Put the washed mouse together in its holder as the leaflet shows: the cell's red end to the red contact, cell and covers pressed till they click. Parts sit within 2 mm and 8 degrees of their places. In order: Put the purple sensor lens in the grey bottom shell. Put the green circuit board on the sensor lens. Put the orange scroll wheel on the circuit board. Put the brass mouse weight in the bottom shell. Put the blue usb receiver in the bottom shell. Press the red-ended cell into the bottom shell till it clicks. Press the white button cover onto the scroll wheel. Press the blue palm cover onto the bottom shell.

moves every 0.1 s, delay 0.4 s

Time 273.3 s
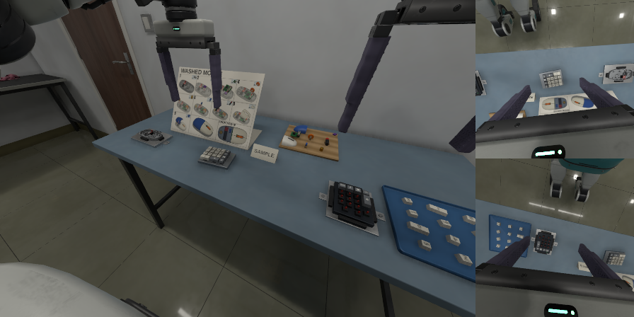C538 R559530307500600500408500538128e587477239 L471538368500600500408500538128e426494313 E523538

hold
E492500
E471501
E441502
E409503
E382504
E362504
E351505
E351505
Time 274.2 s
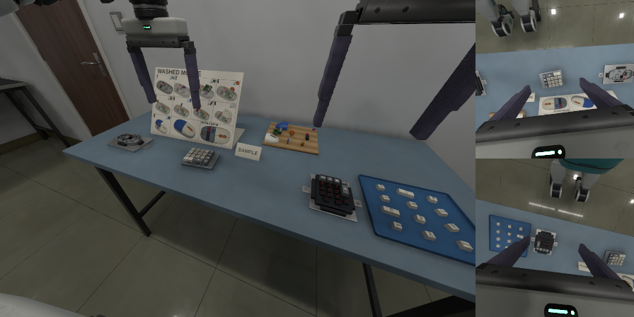C538 R542530318500600500402500518128e584477257 L443538359500600500402500518128e411494296 E511538

E361505
E381504
E410503
E444501
hold
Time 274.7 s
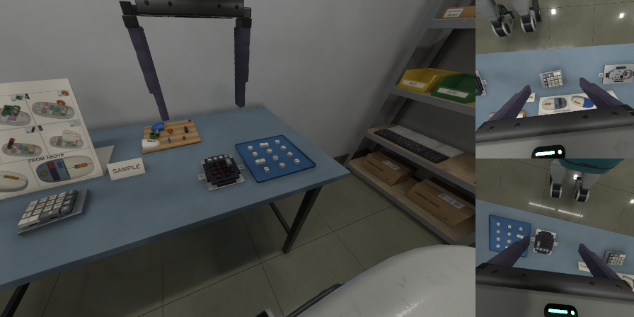C539 R472530323500600500417500444128e544476308 L372537283500600500417500444128e394494215 E466539

hold
hold
hold
hold
hold
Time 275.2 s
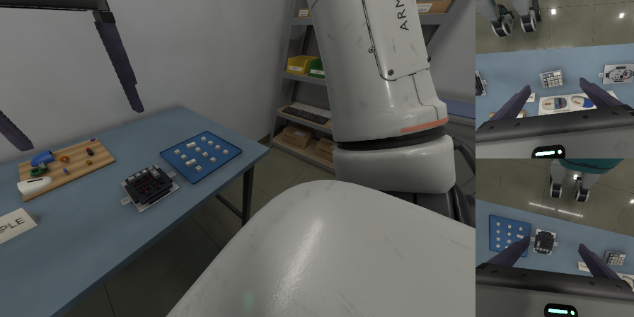C540 R445529309500600500439500421128e518476318 L364537239500600500439500420128e406494182 E448540

hold
R500498500 L500498500
R500493500e500493500 L500493500e500493500
R500487500e500486500 L500487500e500486499
R500482500e500481500 L500481500e500481500
R500477500e500480500 L500477500e500479501
R500474500e499479499 L500475500e501478502
R500477500e500479499 L500478500e500479501
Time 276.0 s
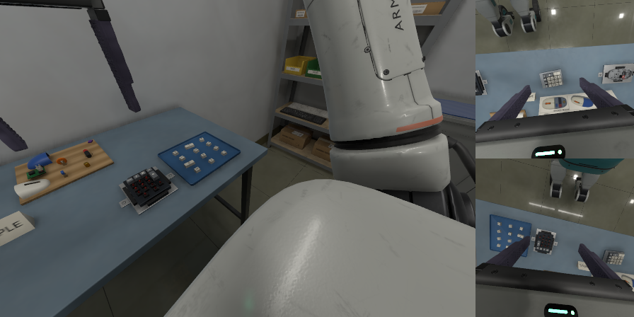C540 R445529309500600500440500420128e518476318 L364537239500600500440500420128e406493181 E448540

R500479500e500479500 L500478500e500479501
R500479500e500479500 L500479500e500479500
R500479500e500479500 L500479500e500479500
R500479500e500479500 L500479500e500479500
R500480500e500479500 L500479500e500479500
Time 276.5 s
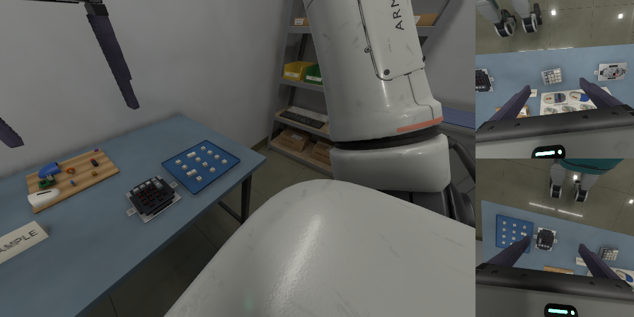C540 R445528309500600500440500420128e518476318 L364535239500600500440500420128e406493182 E448540

R500480500e500479500 L500480500e500480500
R500480500e500480500 L500480500e500480500
R500480500e500480500 L500481500e500480500
R500481500e500480501 L500481500e500480499
R500480500e500480500 L500480500e500480500
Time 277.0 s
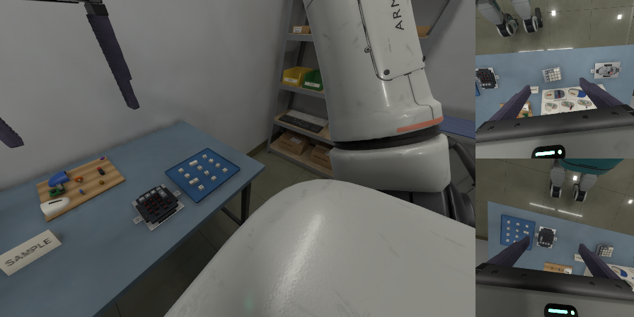C540 R445528309500600500440500420128e518476318 L364535239500600500440500420128e406493182 E448540

R500481500e500480500 L500481500e500480500
R500480500e500480500 L500480500e500480500
R500481500e500480501 L500481500e499480499
R500486500e501480502 L500486500e498481497
R500493500e501487501 L500493500e499488497
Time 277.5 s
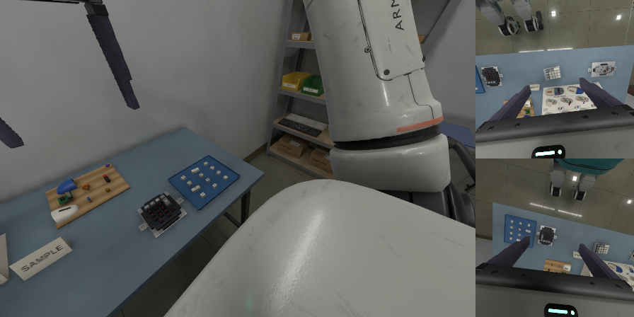C540 R445528309500600500440500420128e518476318 L364535239500600500440500420128e406493182 E448540

hold
hold
hold
hold
R500499500
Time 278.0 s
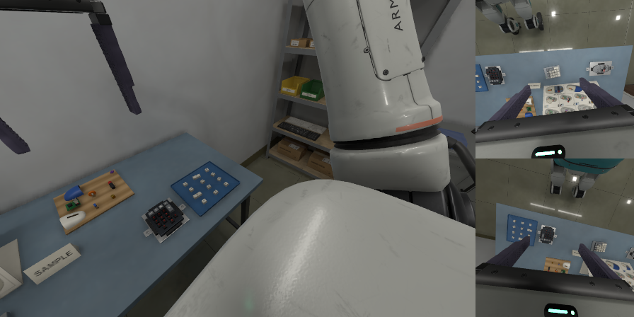C540 R445530309500600500440500420128e518476318 L364538239500600500440500420128e406494181 E448540

B502500500
B510500500
B523500500
B537500500
B547500500
B555500500
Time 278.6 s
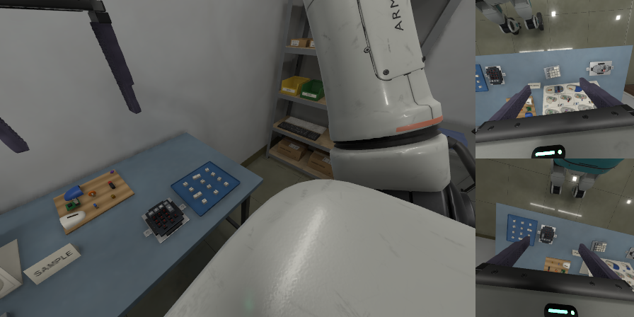C540 R445529309500600500440500420128e517476319 L364537239500600500440500420128e405494182 E448540

B560500500
B561500500
B558500500
B553500500
B545500500
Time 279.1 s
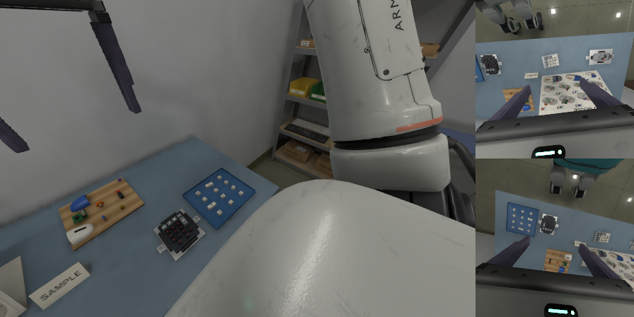C540 R445529309500600500440500420128e518476319 L364537239500600500440500420128e406494181 E448540

B534500500
B521500500
B508500501
B498500506
B493500515
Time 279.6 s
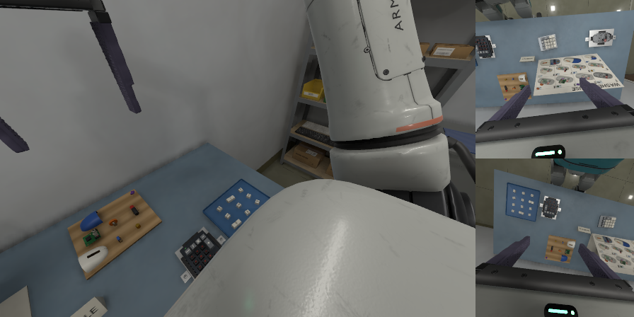C540 R445530309501600500440500420128e519476318 L364537239500600500440500420128e406493181 E448540

B491500527
R499500499 L499500499 B488500538
L499500498 B485499547
B482499555
B479499562
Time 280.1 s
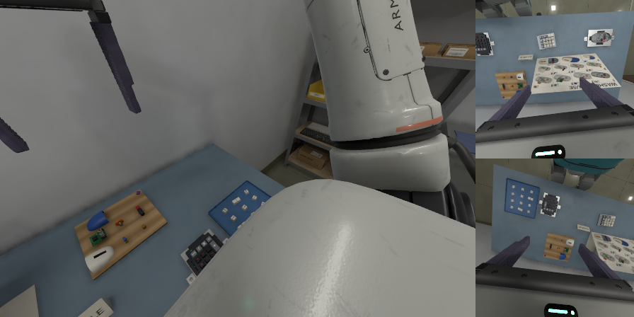C540 R445529309500600500440500420128e518476318 L364537239500600500440500420128e406493181 E448540

B477499569
R499500499 L500500499 B476498573
B475498576
B474498577
B474498577
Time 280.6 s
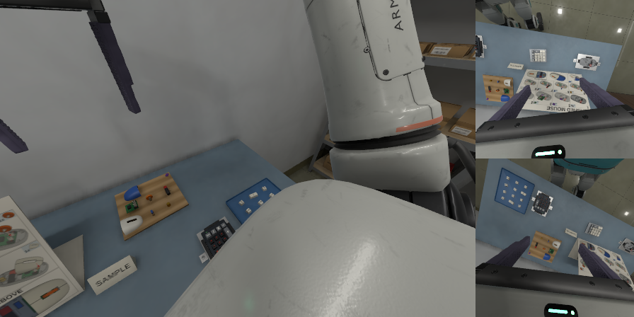C540 R445529308500600500440500420128e518476318 L364537238500600500440500420128e406493181 E448540

B475498576
B477498572
B478498567
B480499560
R501500501 B483499552
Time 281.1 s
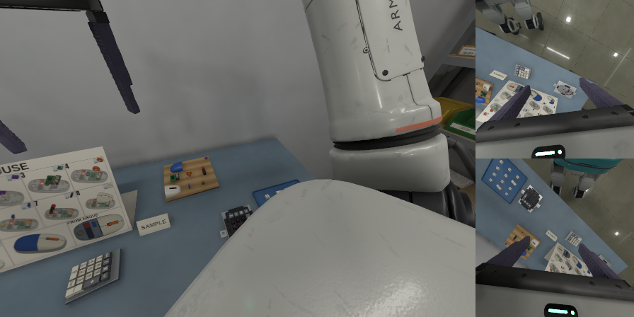C540 R445529308501600500440500420128e517476318 L364537238500600500440500420128e406494181 E448540

B486500543
L500500502 B489500534
R500500501 B492500523
B496500512
R501500502 L500500502
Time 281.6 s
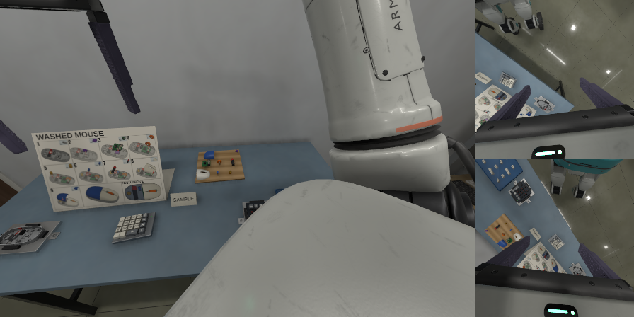C540 R445529308500600500440500420128e518476318 L364537238500600501440500420128e406494181 E448540

hold
hold
hold
hold
R501500502500501500460
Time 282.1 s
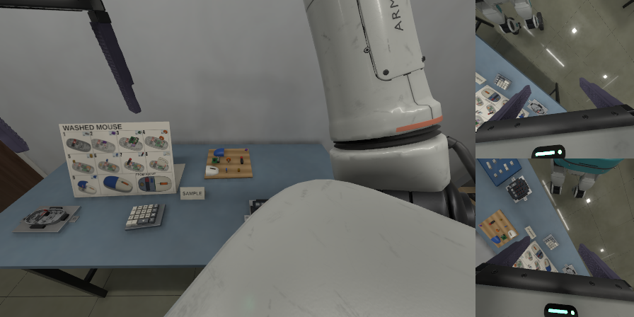C540 R445529309500600500440500420128e518476318 L364537239500600500440500420128e406493181 E448540

R503500506500504499460
R508500515499510499460
R513500525498516498500
R520502537496524497460
R524506546495531497460
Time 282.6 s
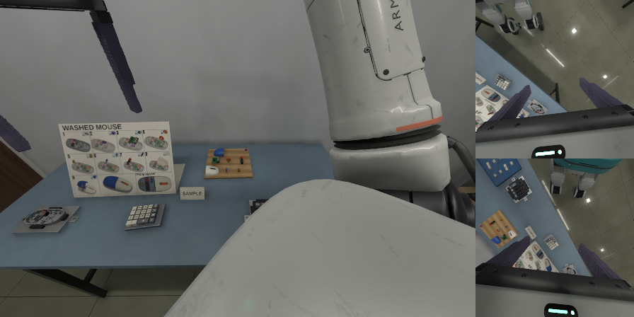C540 R446529310501600500438500422128e518476319 L364537239500600500440500420128e406493181 E448540

R527516551495534497475
R528526553494535497500e525524534
R529536553494535498500e529534539
R529543554494535499500e532537536
R528546553494535500500e534541532
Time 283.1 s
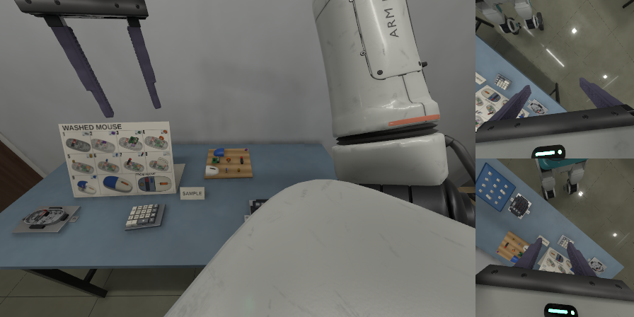C540 R457533331503600491408500460062e527481329 L364537239500600500440500420128e406493181 E448540

R528546552494536501500e534544528
R528546553494536502500e535545522
R528546554495535503500e533543516
R529547553495535503500e531540510
R529547553496536504500e530535505
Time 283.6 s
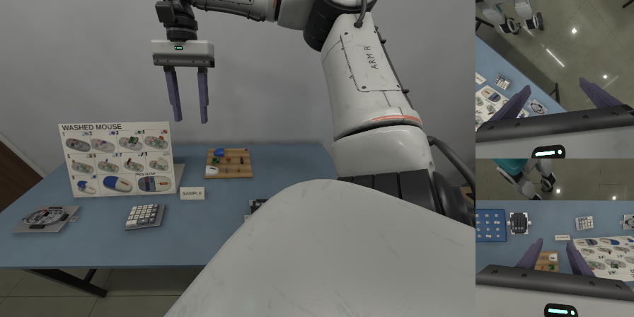C540 R472556360494597479404500527062e545502348 L364537239500600500440500420128e406493181 E448540

R528547553497536505500e528533502
R528546553497535505500
R528546554498535506500
R527546554499535506500
R527546554500536507500
